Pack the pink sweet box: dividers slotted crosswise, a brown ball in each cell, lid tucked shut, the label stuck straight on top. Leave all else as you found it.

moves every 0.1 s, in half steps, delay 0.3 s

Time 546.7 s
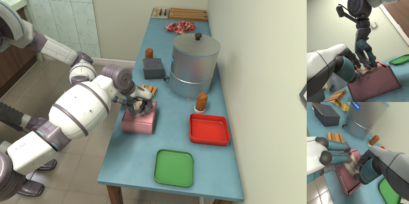C543 R489667414489599494587513548014t522541653i530576654m506575654e403631316 L481665430580557483442581502017t522461653i530424655m506424655e389691546

hold
hold
Ri500502502 L500502498
hold
hold
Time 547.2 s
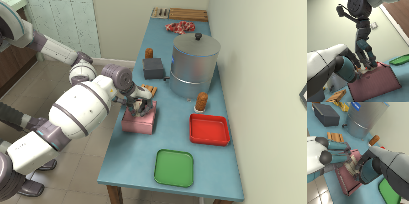C543 R489667414489599494587513548014t522541653i530575654m506575654e403631316 L481665430580557483442581502017t521461654i530424655m506424655e389691547

Ri500502501
Lt501500500
hold
L492500500
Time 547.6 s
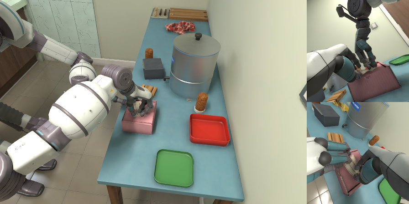C543 R489666414489599494587513548013t522541653i530575655m506575654e403630316 L480665430580557483442581502017t521461654i530424655m506424655e389691547

L484496504498502500500t500500499
Ri500503500 L492492518495510503500
L508492533491516506500e488462567
L526496537489518507500e493454568
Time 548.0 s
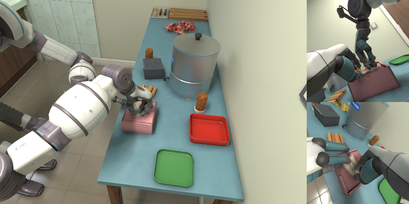C543 R489666414489599494587513548013t521541653i530574655m506575654e403630316 L478665430580557482442581502016t521461654i530424655m506424655e388691547

L538498527489518507500
L539504517493514504500
L537506507495508503500
Ri499502501 L533510500
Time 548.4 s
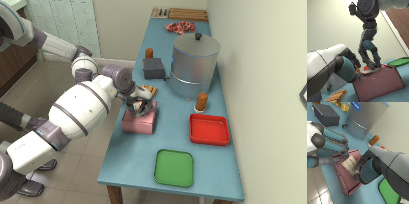C543 R489667414489599494587513548014t521541653i530575654m506575654e403630316 L481663436575559470439579503016t521461653i530424655m506424655e387685557

L530510495
L517508496
hold
hold
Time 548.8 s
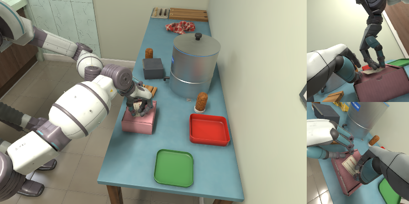C543 R489667414489599494587513548014t521541653i530575654m506575654e403630316 L489665437572559465438578504016t521461653i530424655m506424655e387682561

Ri500502501
L501502498
L503504495
L504504491
L503504489
